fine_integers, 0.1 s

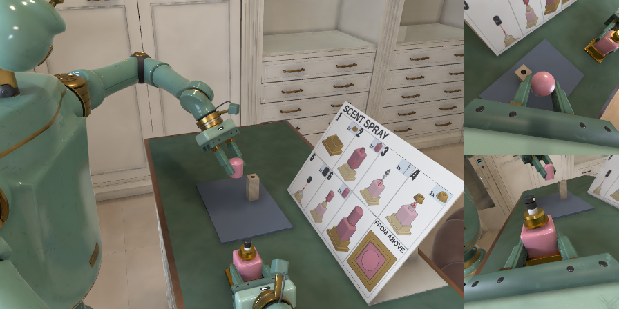R 492 -64 41, -25 94 -21, 97 26 0, 50. L 476 222 118, 48 -41 -78, -65 -76 0, 36. Base. Camera 448 -647 639, 2 87 -49, 100 -2 -1
49202,-6360,4125,-11481,-14925,-9240,4977,47561,22237,11800,25833,-9604,9174,3601,0,0,0

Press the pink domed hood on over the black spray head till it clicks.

49190,-6389,4179,-11471,-14914,-9251,3943,47565,15822,13018,24302,-11866,8495,2624,-5,9,1
